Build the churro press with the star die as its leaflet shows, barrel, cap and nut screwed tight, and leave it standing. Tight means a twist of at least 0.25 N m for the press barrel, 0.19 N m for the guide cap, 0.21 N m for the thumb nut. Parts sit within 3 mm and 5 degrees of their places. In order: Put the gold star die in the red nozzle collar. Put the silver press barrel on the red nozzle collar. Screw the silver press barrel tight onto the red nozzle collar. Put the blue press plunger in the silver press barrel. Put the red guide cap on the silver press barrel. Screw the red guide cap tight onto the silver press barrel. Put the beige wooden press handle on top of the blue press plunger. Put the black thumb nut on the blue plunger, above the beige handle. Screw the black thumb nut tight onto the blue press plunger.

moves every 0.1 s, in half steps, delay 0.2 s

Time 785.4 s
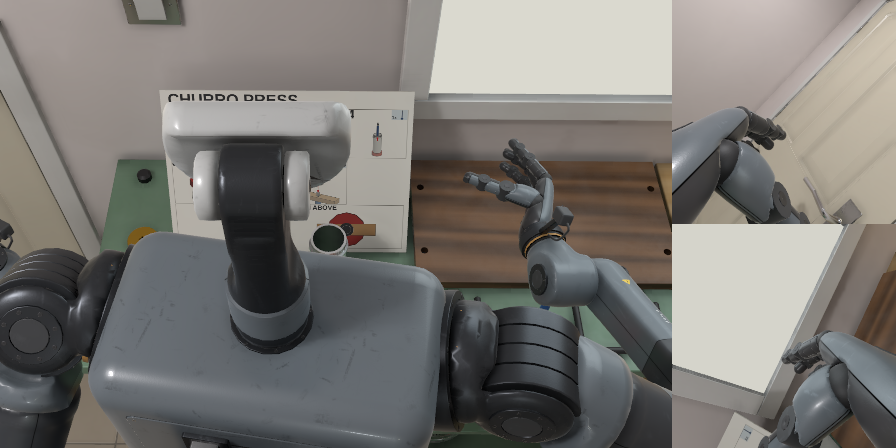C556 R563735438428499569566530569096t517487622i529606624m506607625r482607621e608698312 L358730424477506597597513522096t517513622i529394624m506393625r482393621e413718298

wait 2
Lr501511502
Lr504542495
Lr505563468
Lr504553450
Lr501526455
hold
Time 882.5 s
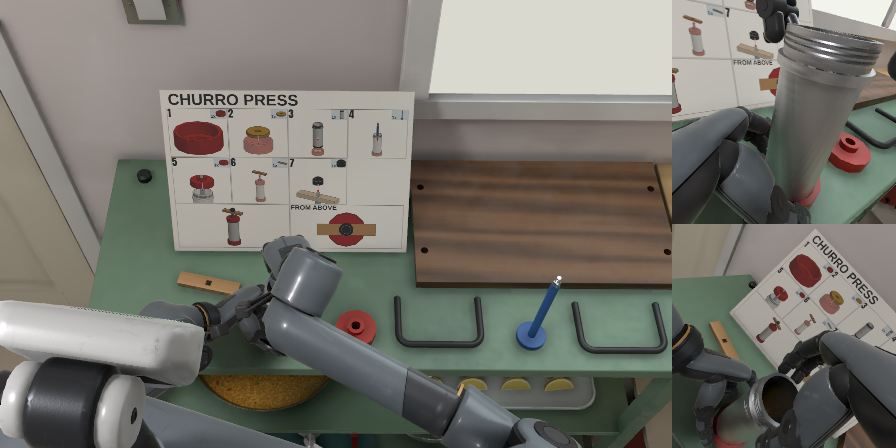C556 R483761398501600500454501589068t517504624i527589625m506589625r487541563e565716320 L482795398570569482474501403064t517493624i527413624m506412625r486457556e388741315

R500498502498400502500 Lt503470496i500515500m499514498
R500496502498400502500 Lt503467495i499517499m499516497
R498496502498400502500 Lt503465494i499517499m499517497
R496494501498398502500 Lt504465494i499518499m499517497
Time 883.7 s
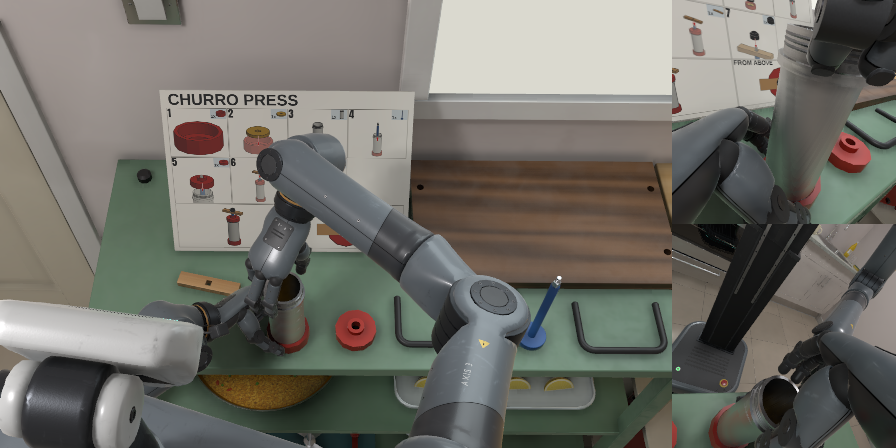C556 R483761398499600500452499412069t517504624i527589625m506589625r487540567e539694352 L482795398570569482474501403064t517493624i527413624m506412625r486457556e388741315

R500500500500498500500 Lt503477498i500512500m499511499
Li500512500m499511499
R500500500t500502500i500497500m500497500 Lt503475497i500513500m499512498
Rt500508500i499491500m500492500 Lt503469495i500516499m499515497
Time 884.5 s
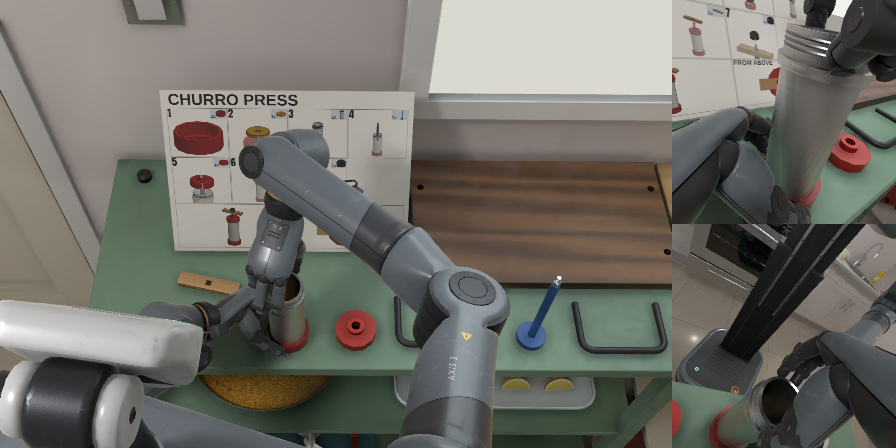C556 R483761398500600500460500408054t517510624i527580625m506580625r487540567e538694352 L482795398570569482474501403064t517493624i527413624m506412624r486457556e388741315

R500500500500540500500t501514498i499493499m500493498r500500497 Lt504472496i500514499m499514498
R500500502500566500500t502523497i499491499m500492498 Lt503473497i500513500m499513499
R502500502500588500500r500500497 Lt503474497i500513499m499512498
R502500500500598500500t503523497i499488499m500489498r500500497e585512448 Lt503475498i500512500m499512499
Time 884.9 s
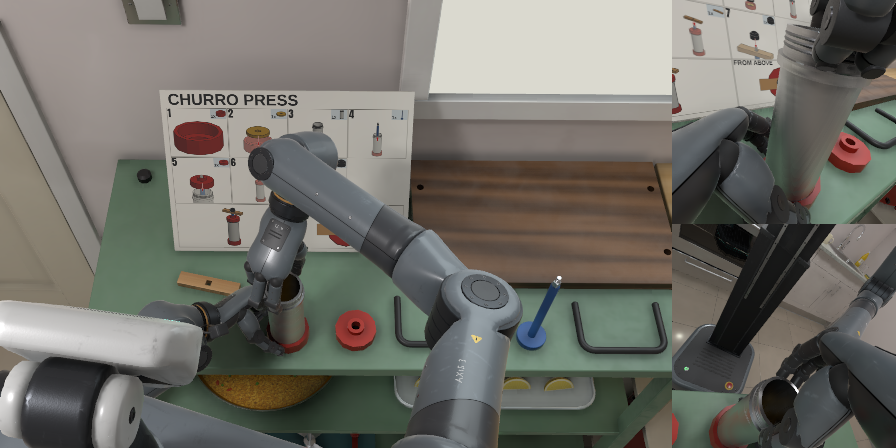C556 R482761398500600500440500420052t516511624i526579625m506579624r487540565e546695349 L482795398570569481474501403064t517493624i527413624m506412624r486457556e388741315

R502502500502600500500r500500497 Li500512499m499512498
R502502502502600500500t503522497r500500497 Li500512500m499512499
R502502502502602500500r500500497 Lt503471496i500514499m499514498
R504502501502600500500 Lt503467494i499517499m499516497
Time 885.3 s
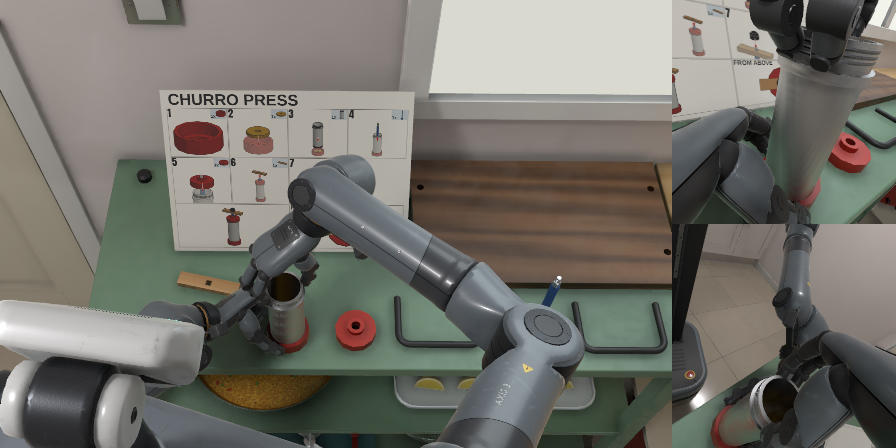C556 R483761398501600500402501481051t517512624i526579625m506579624r487540562e562698337 L482795398570569482474501403064t517493624i527413624m506412625r486457556e388740315

R502504500502596502500r500501497 Lt503466494i499518499m499517497
R502504500502596500500 Li499517499m499518497
R502504498500598500500 Lt503468495i499517499m499517497
R500504500502600500500r500501499 Lt503471496i500515500m499515498
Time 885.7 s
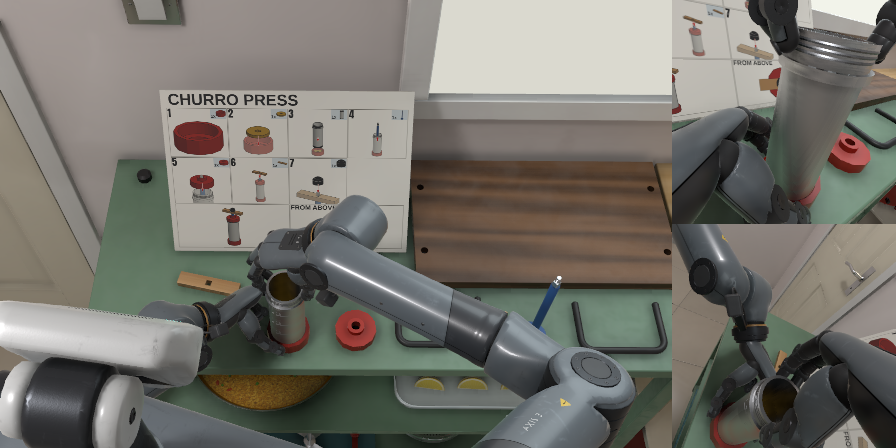C556 R483761398500600500414500552051t517512624i526579625m506579624r487541558e570703326 L482795398570569482474501403063t517492624i527413624m506412625r486457556e388741315

R500504500502602498500 Lt503473497i500514500m499514498
R502504500502602498500 Lt503475497i500513500m499513498
R502504500502602498500 Lt503476497i500513499m499513498
R502504500499600496500 Lt503475497i500513499m499513498
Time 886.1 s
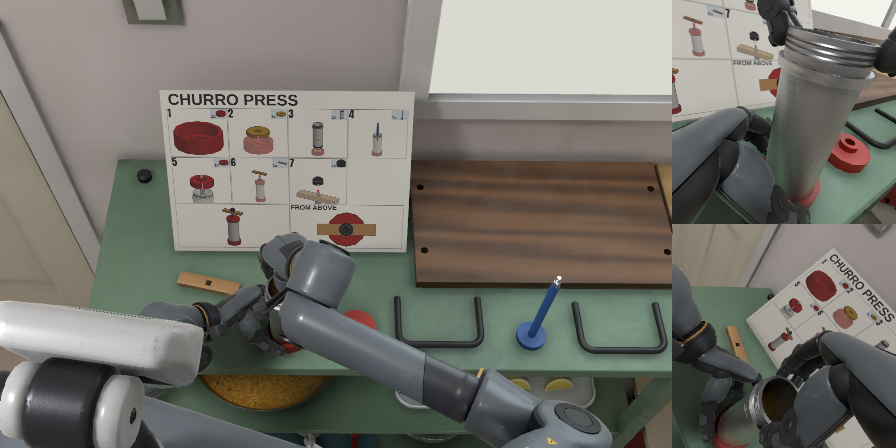C556 R483760398499600500473500596051t517512624i526579625m506579625r487542557e560720320 L482795398570569482474501403064t517492624i527413625m506412625r486457556e388741315

R502504498499598496500 Lt503474497i500514500m499514498
R502504498499580496500 Li500513500m499513498
R502502498500558498500e442514516
R502502498500532498500
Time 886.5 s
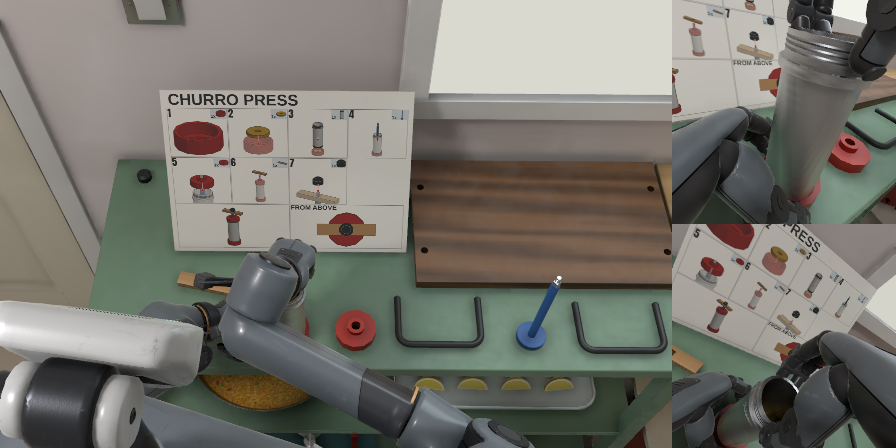C556 R483761398499600500544500590050t517512624i526579625m506579625r487542557e541730321 L482795398570569482474501403064t517493624i527413625m506412625r486457556e388741315

Lt503472497i500514500m499514498
Lt503472496i500514499m499514497
Li500514499m499514498
Rt501518498i499490499m500491499r500501500 Lt504466494i499517499m499517497
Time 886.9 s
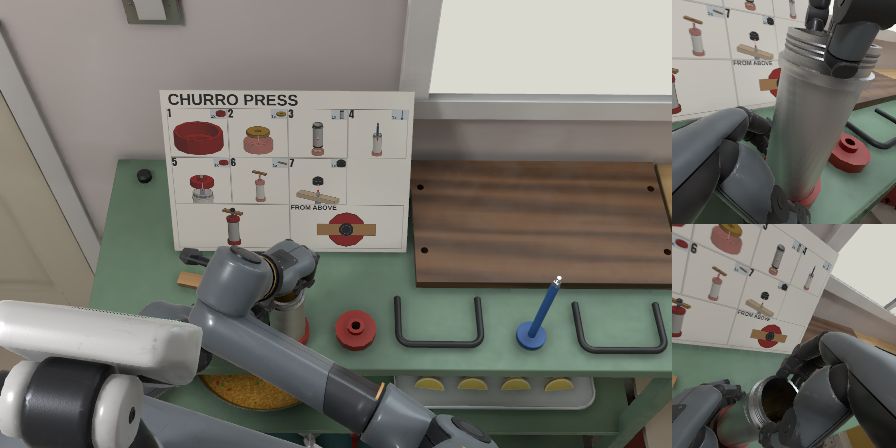C556 R483761398500600501561500579050t517512624i526579625m506579625r487542557e538730323 L482795398570569482474501403064t517493624i527413625m506412625r486457556e388741315

Rt500507500i500496500m500497500r500501500 Li500516499m499517497
R500502500498496498500t500499500i500501500m500501500r500499500 Lt504468495i500515499m499516497
R500502500498480498500t500499500i500501500r500499500 Lt504471496i500514500m499515498
R502502500500462500500t500498500i500502500m500502500 Lt503473497i500513500m499513498
R502502500500436502500t500498500i500502500m500502500 Lt503475497i500512500m499512498
R500502502498414500500t500495500i500505500m500506500r500500501e585466484 Lt503476497i500512499m499512498
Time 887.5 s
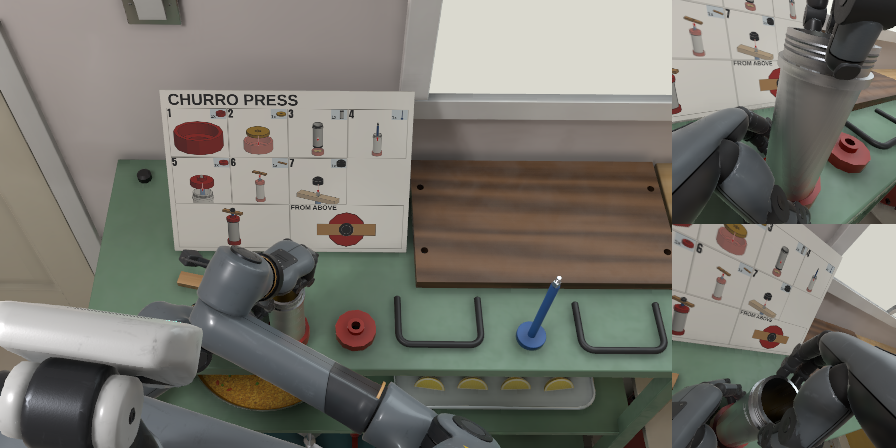C556 R483761398501600500553500585054t518510624i527581625m506580625r487542557e542729322 L482795398570569482474501403063t517492624i527413625m506412625r486457556e388741315

R500500502500404500500t500494500i501507500m500508500r500499505 Li500512499m499512498
R500498502500400502500r500498506 Li500513499m499513498
R498498500500400502500t499498500r500498506e576436504 Li500512500m499512498
R498498500498400502500r500500505
